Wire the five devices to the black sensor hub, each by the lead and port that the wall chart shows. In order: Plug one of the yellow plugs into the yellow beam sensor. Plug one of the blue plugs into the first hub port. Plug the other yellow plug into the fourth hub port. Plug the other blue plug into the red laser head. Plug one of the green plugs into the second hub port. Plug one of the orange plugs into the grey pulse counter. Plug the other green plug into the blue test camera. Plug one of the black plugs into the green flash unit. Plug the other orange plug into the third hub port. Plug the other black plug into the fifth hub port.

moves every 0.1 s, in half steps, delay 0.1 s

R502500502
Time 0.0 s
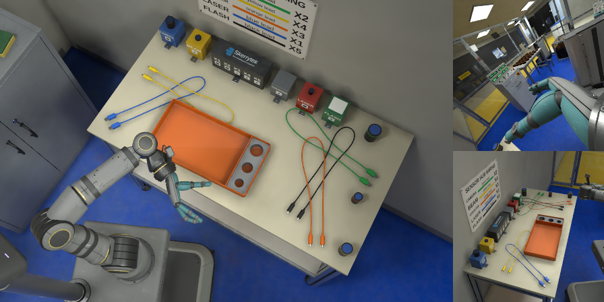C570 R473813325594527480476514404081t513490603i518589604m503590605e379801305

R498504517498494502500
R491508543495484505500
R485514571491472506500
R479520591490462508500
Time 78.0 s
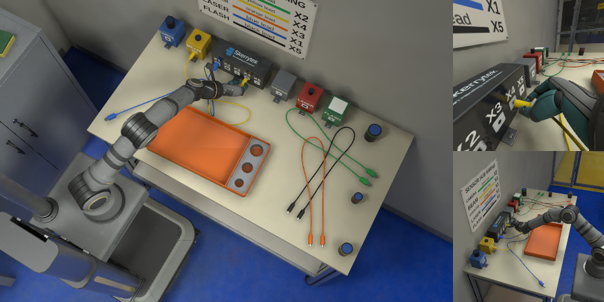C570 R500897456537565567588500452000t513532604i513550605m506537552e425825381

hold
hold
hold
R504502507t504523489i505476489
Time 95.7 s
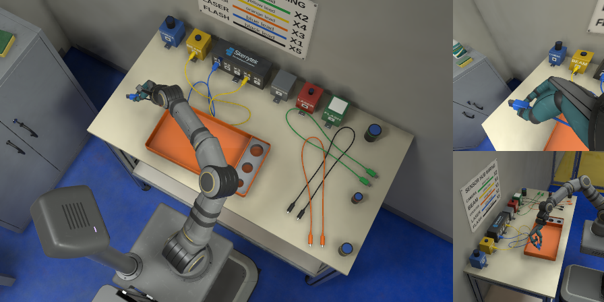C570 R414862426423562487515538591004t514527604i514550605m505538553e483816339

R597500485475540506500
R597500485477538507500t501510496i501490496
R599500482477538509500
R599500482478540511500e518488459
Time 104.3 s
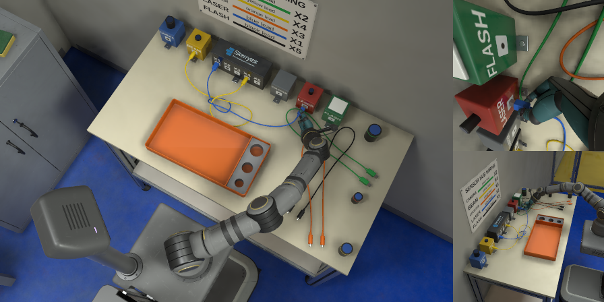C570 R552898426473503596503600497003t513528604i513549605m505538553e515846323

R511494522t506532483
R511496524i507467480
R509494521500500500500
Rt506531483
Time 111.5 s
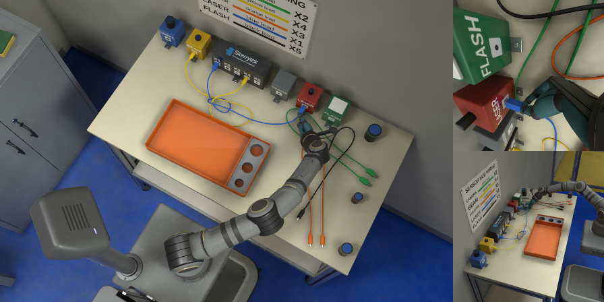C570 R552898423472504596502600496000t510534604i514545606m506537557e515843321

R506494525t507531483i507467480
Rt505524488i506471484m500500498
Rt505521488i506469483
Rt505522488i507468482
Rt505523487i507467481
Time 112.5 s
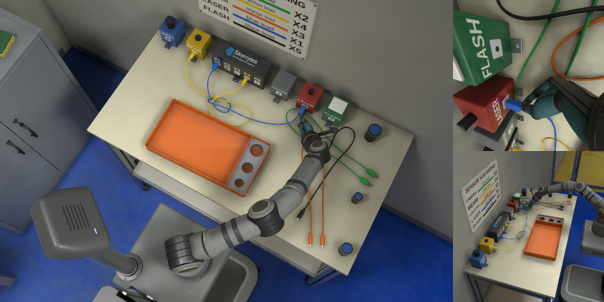C570 R552898422472504596502600496000t513536602i514547605m506536559e516843319

Rt500486501i498513499m500500502
R496500501t500495500i499504500
R492500502i500500501
R490500502t500501500
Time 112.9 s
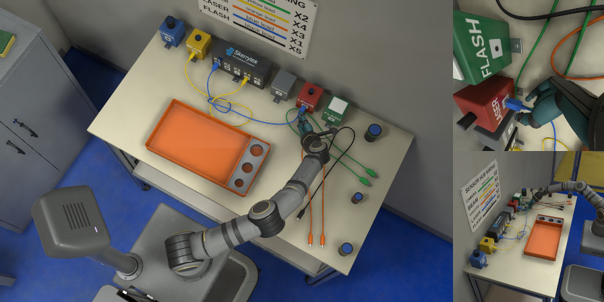C570 R552898422472504596502600497017t512519604i512561604m506536562e516843319

hold
Ri500499500
hold
hold
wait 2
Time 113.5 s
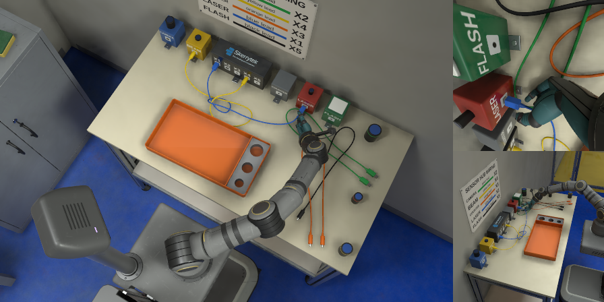C570 R550898423472504596502600497016t512520604i512559605m506536562e516843319

hold
R502500500
Rt500502500i500496500
Rt500504500i500494500
Ri500494500
Rt500504500i501494500
Rt500503500i501494500
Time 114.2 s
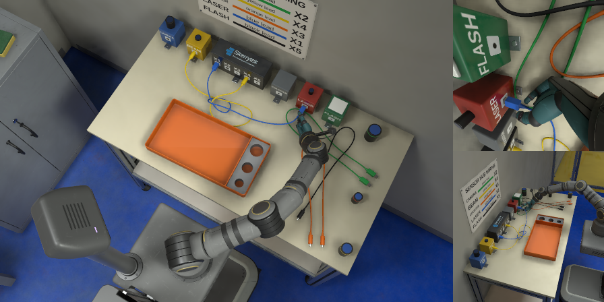C570 R551898423472504596502600497010t513523604i513554606m506536562e516843319

Rt500503500i501494500
Rt500503500i501494500
Rt500504500i501494499
Rt500504500i500496499
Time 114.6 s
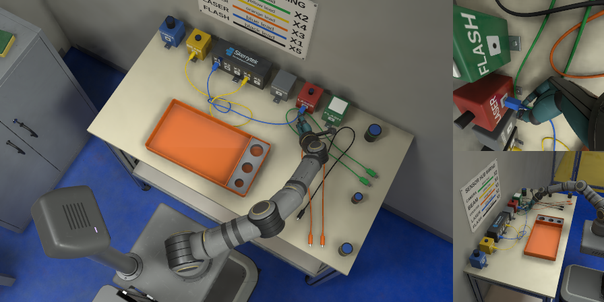C570 R551898423472504596502600497004t513526604i514548606m506536562e516843319

Rt500504500i500500499
Rt500501500i500499500
Rt501513495i502485494m500501499
Rt503526487i506472484m500500498
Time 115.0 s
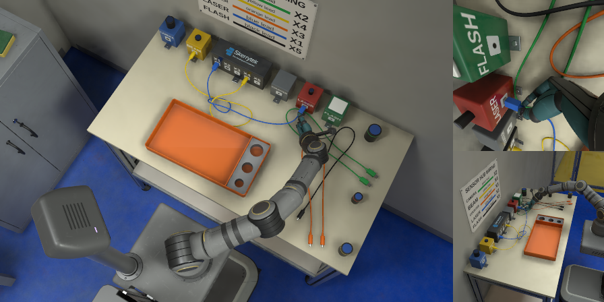C570 R551898423472504596502600497000t513529604i514547605m506536562e516843319

Rt505535479i508464475m500500497
hold
R503498505t504530484i507470481m500500497
R503496514m500500497
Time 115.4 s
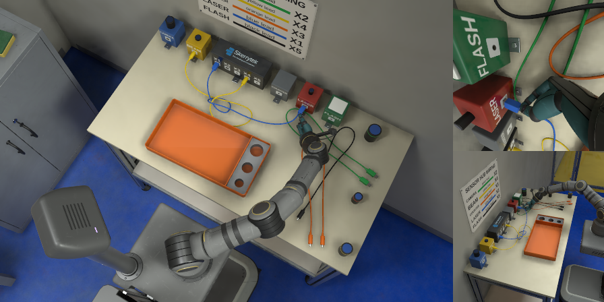C570 R551898422473504596502600497000t513535602i515539604m506536559e516843319

R504494520t504527485i506472481
R506494525t505528484i507471480m500500497
R507496531t505528483i507469478
R508496537t507529482i508467476
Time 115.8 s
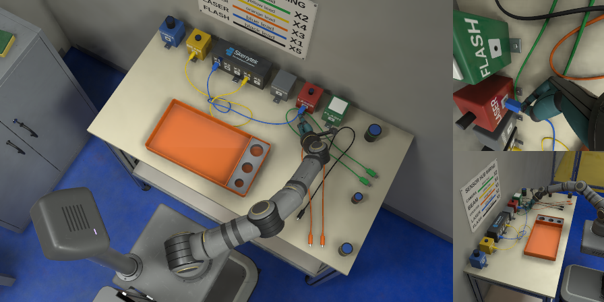C570 R552898422472504596502600496000t511536602i514541605m506536555e516844320

Ri508467475m500501498
R506496538t507530481i508466475
R504504507500500500500
hold
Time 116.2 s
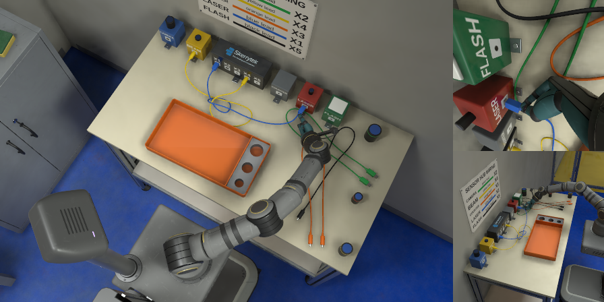C570 R552898422471505596502600496000t510536602i514540605m506537553e515845321

R502504508i508466474
Rt508532481
Ri508466474
R500498508
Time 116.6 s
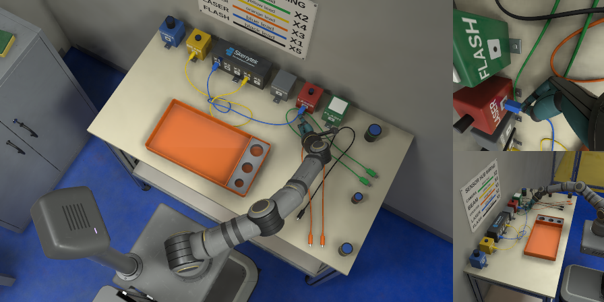C570 R552899422470505595502600495000t510537602i514540604m506537553e516845320

R499498506t508532480i508466473
R499500504
Rt509526484i505479482
Rt507515491i501493494
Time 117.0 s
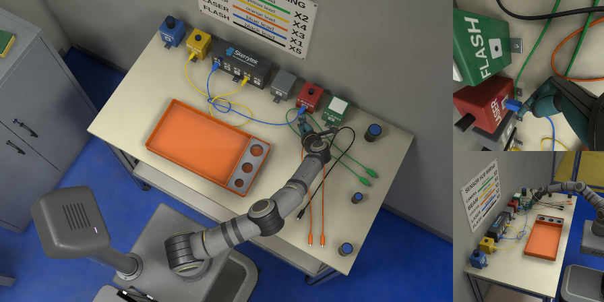C570 R552898423471505596502600496000t509552595i519518591m506539552e516844320

Rt507514492i501494495m500499500
R502498498500506500500t507507496i500499500m500499501
R503498495502514502500t501489504i497519510m500498504
R503498493504524501500t498473507i496536513m500497508
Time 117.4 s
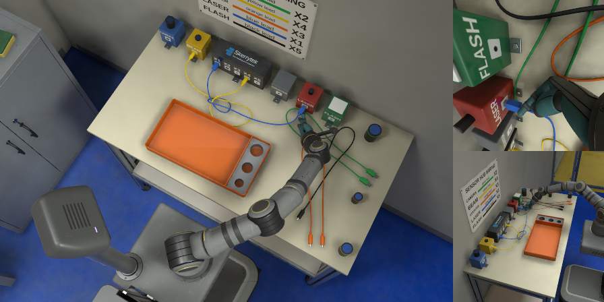C570 R552898422473505596502600496000t510551596i518521594m505540553e516844320

R504498491504530501500t497471507m500498506
R504496489504532501500t498475505i498528507m500500505
R502496491504530501500t501484502m500500503
R503498493504526501500t505492501i499506500
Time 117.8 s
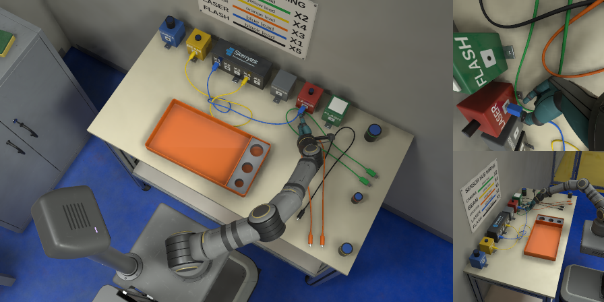C570 R553898421491501600501600499013t507522603i514557606m505538561e516838314

R501498496502518502500t505497500
R502500498500512500500t504499501
Ri499500499
R500500500500502500500t501501501i499499499
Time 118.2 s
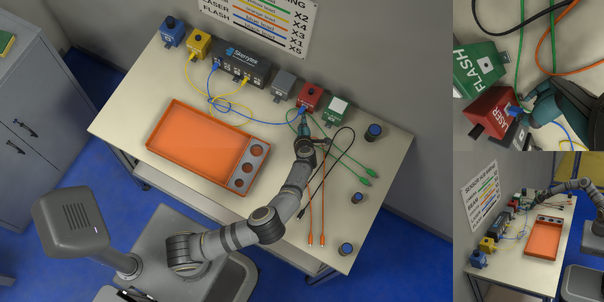C570 R554898420500500600500600500017t512519604i514559606m505537562e515836313

R500498500
hold
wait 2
R496498511
R493498524
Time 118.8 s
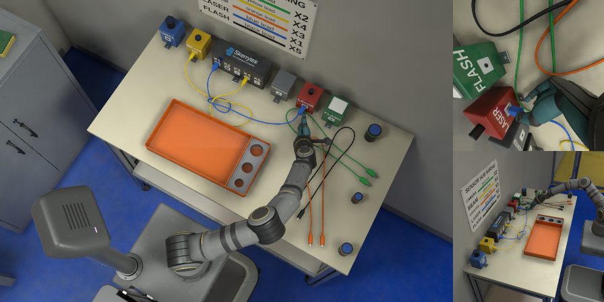C570 R554898420500500600500600500015t512520605i513558605m505537562e515836313

R491498533
R491498533
R493498522
hold
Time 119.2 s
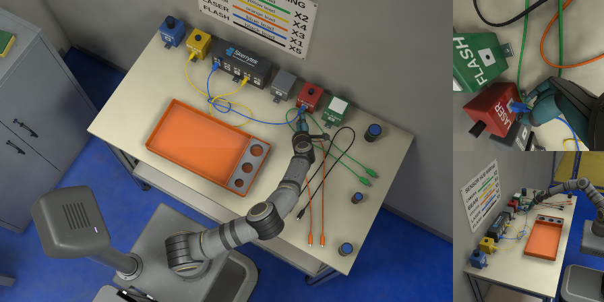C570 R552897425500500600500600500015t512520605i513558605m505537562e514837318

R498498502
Rt500504500i500498500
Rt500506500i500496500
Ri500496500
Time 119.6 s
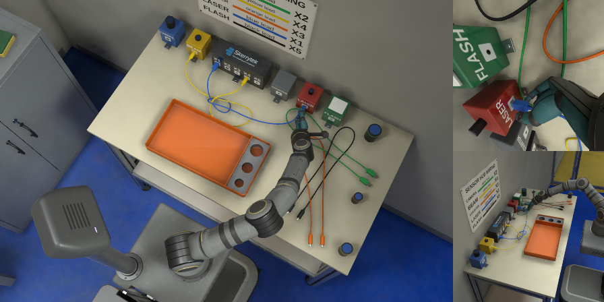C570 R552897426500500600500600500013t512522605i513557605m505537562e514837318

Rt500506500i500496500
Rt500505500i500496500
Rt500505500i500496500
Rt500501500i500499500
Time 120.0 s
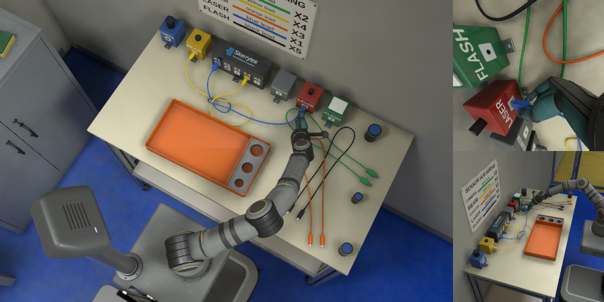C570 R552897426500500600500600500005t513528605i513553605m505537562e514837318

Rt501514495i502487496m500499499
Rt503527487i505475488m500500497
Rt505535480i507467480
Rt505533481m500500497
Rt505533481i507467480m500500497
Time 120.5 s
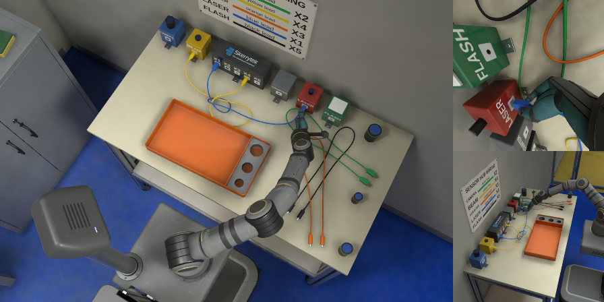C570 R552897426500500600500600500001t513531604i513552605m505537560e514837318

hold
Rm500500497
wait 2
Rm500500498
hold
R502500498
Rm500501498
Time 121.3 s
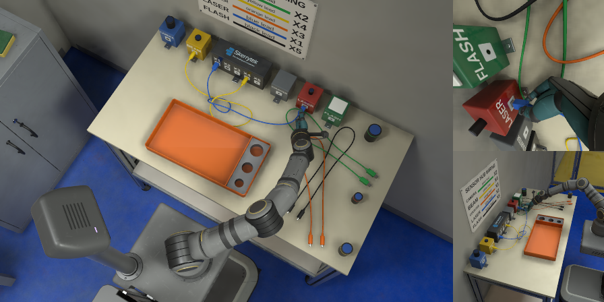C570 R552897426500500600500600500001t513531604i513552605m505537554e514837318

hold
hold
R505498505
R508496510
R508496510
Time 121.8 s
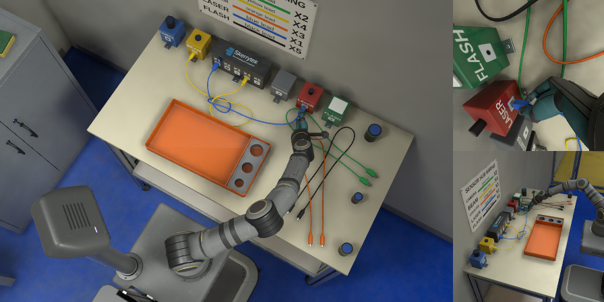C570 R552898426500500600500600500001t513531604i513552605m505538552e514837318

hold
R506498509
hold
hold
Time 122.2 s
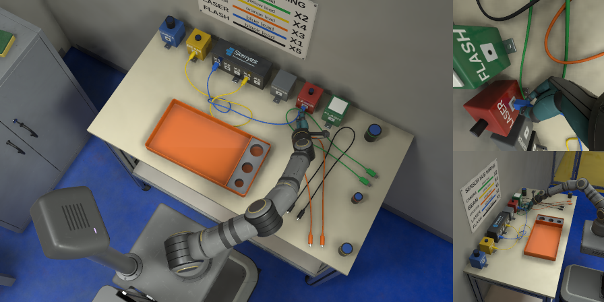C570 R552897427500501600500600499001t511532604i513552605m505538552e514837319

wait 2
R510498506
R511498504
hold
R510498506
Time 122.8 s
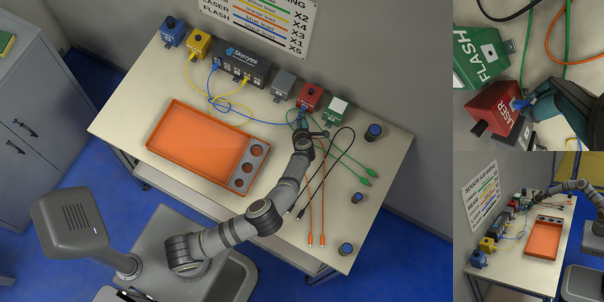C570 R553897426500501600500600499001t511532604i513552605m505538552e514838319

R508498507
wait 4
R508496510t508532482
R509496512
R510496516
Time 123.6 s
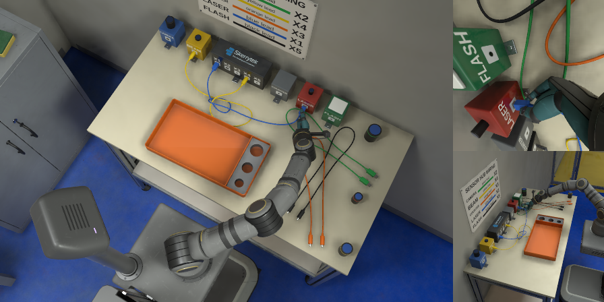C570 R553897426500501600500600499001t511532604i513552605m505538552e514838319

R512496518
hold
R508496510
hold
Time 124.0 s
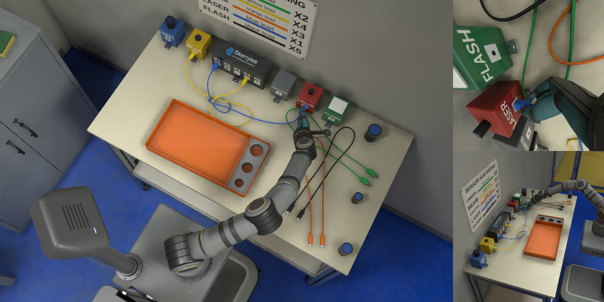C570 R554897427499501600500600499001t512532604i513552605m505538552e514838320

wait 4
R500500502t508533481i508465479
R495502495
R492502493t508533480i509464478
Rt505527486i506471485
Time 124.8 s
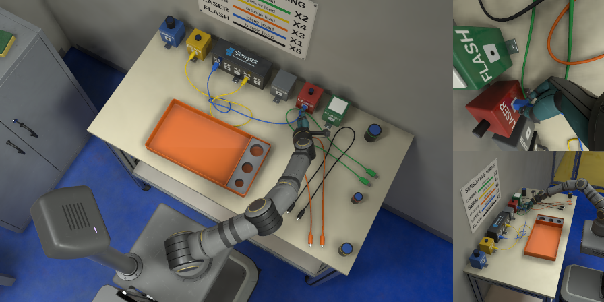C570 R553897427500500600500600500001t513531604i513552605m505538552e514838319

Rt501510497i502490497
Rt499500500i500501500
Rt499499500i500502500
Rt499499499i500502500
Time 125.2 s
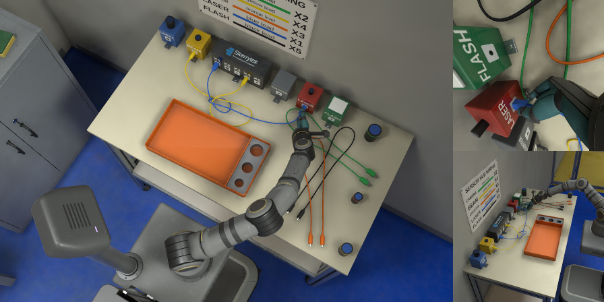C570 R553897427500500600500600500004t514529605i513553605m505538552e514837319

Rt499499499i500502500
Rt499494500i500505500m500500502
Rt499491500i499505500m500499505
Ri500503500m500498506
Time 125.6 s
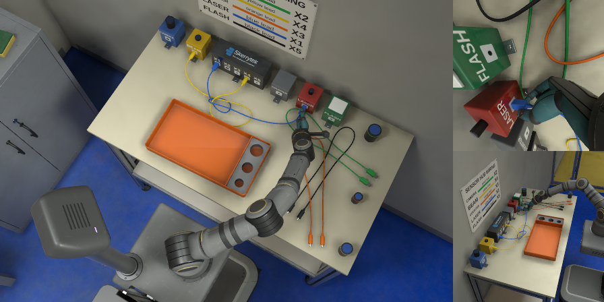C570 R553898426500500600500600500012t512524604i513558605m505538554e514837318

Rt500496500m500499506
R502498498i500499500m500500505
R508492482m500500505
R515484464
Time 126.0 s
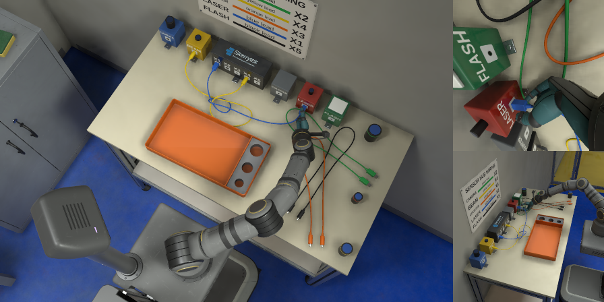C570 R553897426500500600500600500015t512520604i513559605m506536561e514837318

R514462452
R508442451
R499432459
R495436468
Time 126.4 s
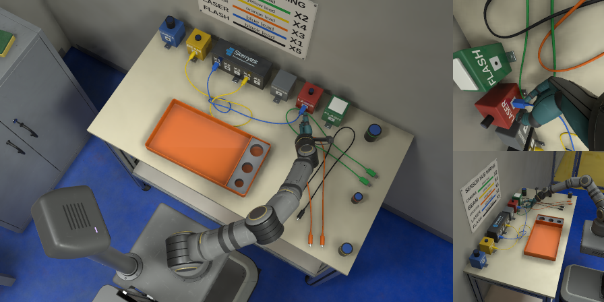C570 R554889418500500600500600500015t512520604i513559605m506536563e513830311

R498456480e491474475
hold
hold
R500498500
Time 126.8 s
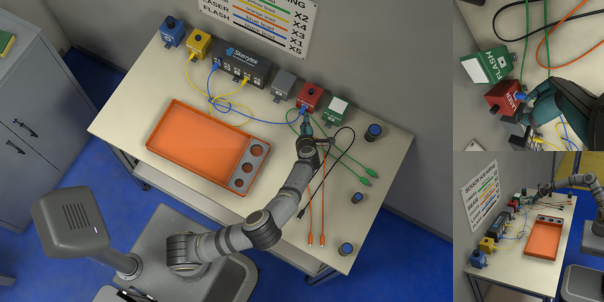C570 R554884415500500600500600500015t512520604i513559605m506536563e512827308

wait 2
R490484482t501499500i500501500
R477466462
R467446442
R459438433i500501500
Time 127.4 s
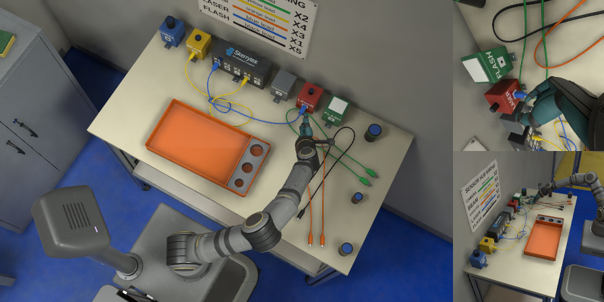C570 R553882413500500600500600500016t513519604i513559605m506536563e511824305

R462444439
R469456452
R481474471
Rm500500499
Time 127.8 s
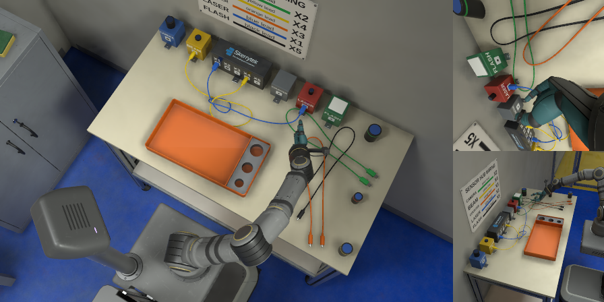C570 R546871401501500600500600500017t513519604i513560606m506536563e503813295

hold
hold
B499499500
B500492500
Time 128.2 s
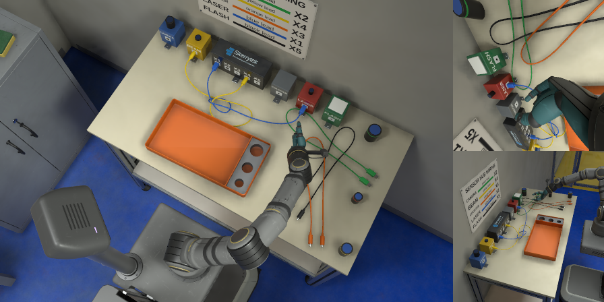C570 R545871401500500600500600500017t513519604i513560606m506536562e502813294

B501479500
B502465500
B503453500
B504444500
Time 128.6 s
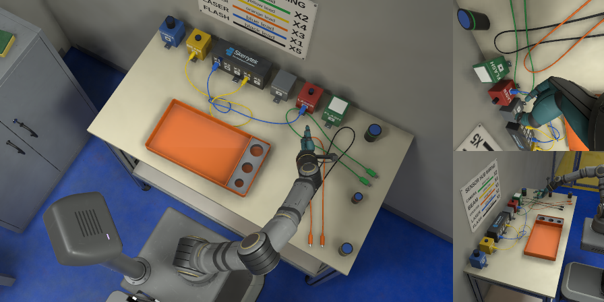C570 R557871394500500600500600500017t513519604i513560606m506536562e514813288

B504440500
B504441499
B504446499
B503454500
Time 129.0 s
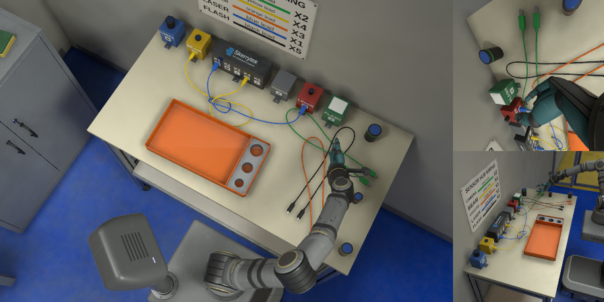C570 R578871384500500600500600500017t513519604i513560606m506536562e531813280

B502467500
B501482500
hold
hold
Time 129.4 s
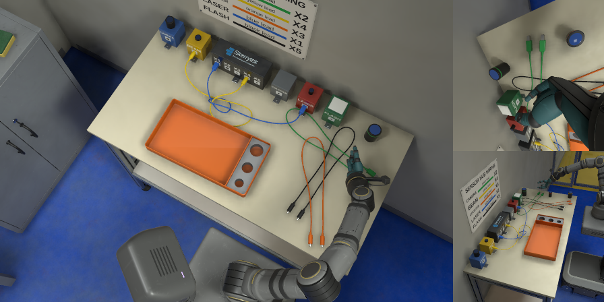C570 R589871379500500600500600500017t513519604i513560606m506536562e545813273

hold
hold
hold
R503498503500502500500
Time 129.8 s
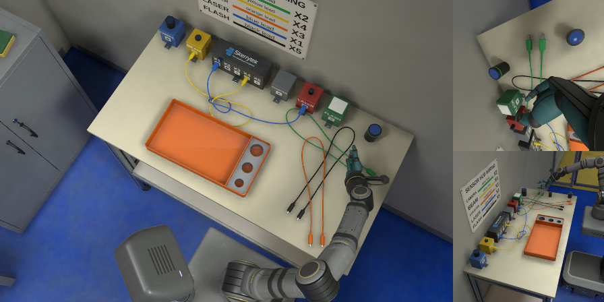C570 R588871379500500600500600500017t513519604i513560606m506536562e545813273

R510498506503506495500
R519496512505512493500e498498511
R532496517507520486500e498496519
R547496518506530482500e494492528
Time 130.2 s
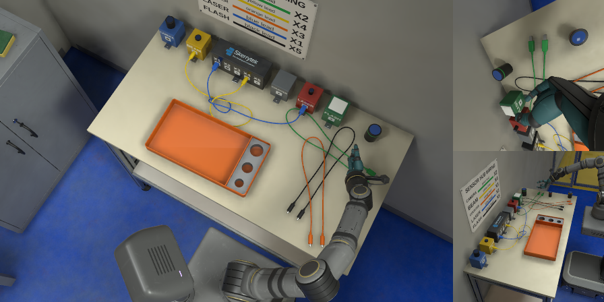C570 R590870381505498600503600501017t513519604i513560606m506536562e545813273

R560498513503540477500e492492530
R572502503498548474500e491492535
R583506486491558469500e488490539
R590508464484566467500e487490544
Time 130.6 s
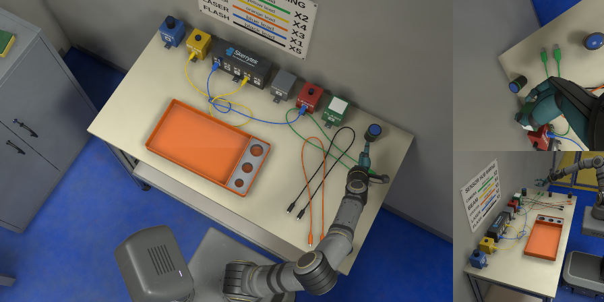C570 R601870382527495596516599501017t513519604i513560606m506536562e544812278

R593514441472576467500e486492548
R591510421465582469500e488498550
R586502407459588472500e494504555
R572496400456590475500
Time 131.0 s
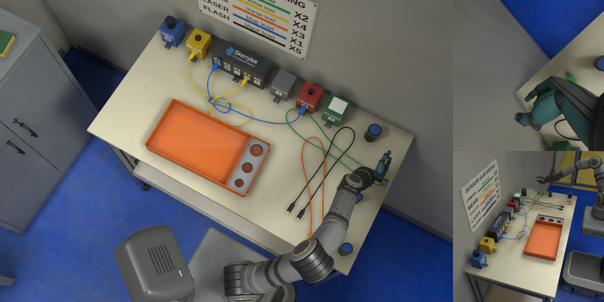C570 R619872372564498577531592476017t513519604i513560606m506536562e542811286

R551490405453590480500
R524486413448588485500
R494484426443584492500
R465482442438578499500e500544582
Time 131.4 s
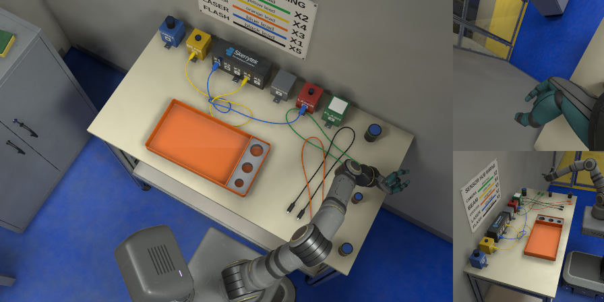C570 R628870355594505535519577439017t513519604i513560606m506536562e542814296

R437484465435568510500e491548588
R415490506427548524500e482554594
R409502551427522541500e475558593
R420512581435496549500e471554584
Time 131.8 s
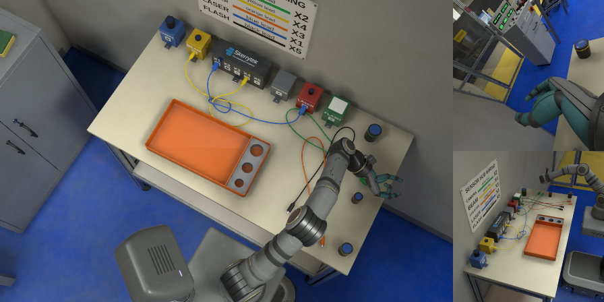C570 R616868351598521495486541410017t513519604i513560606m506536562e540823313

R434520592447480548500e470548570
R447522587458472544500e471540555
R455520575465472538500e475534542
R462516560472474531500e478524531
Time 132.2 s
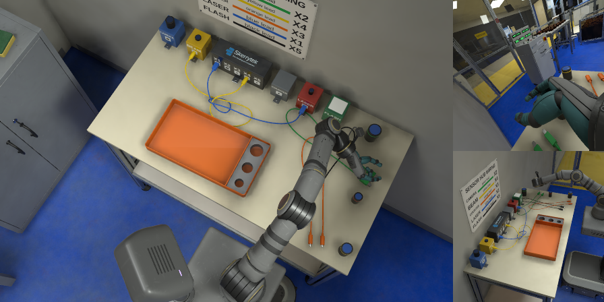C570 R606872364590543497490513401017t513519604i513560606m506536562e536830322

R471512543480480523500e482516522
R481508527487486515500
R491504514
hold
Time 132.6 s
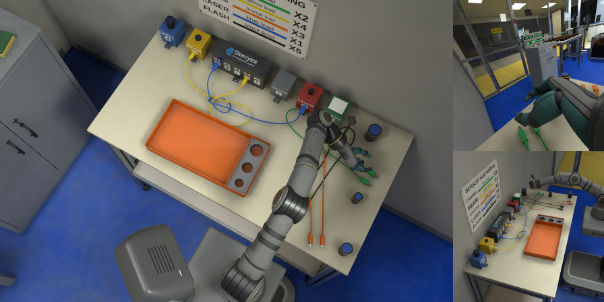C570 R601875372584554501501500400017t513519604i513560606m506536562e533833327

hold
hold
R502530500
R502562500
R502596500
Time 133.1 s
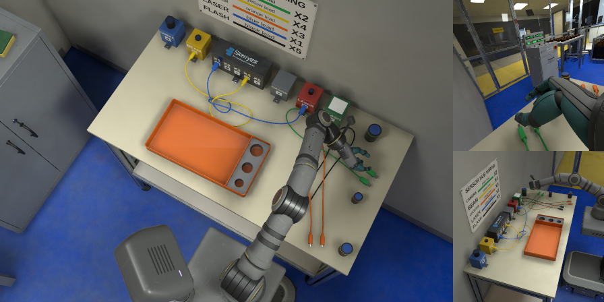C570 R601879372584555501501500400017t513519604i513560606m506536562e533835328

R502610500
R500606500
R500588500
R500554500
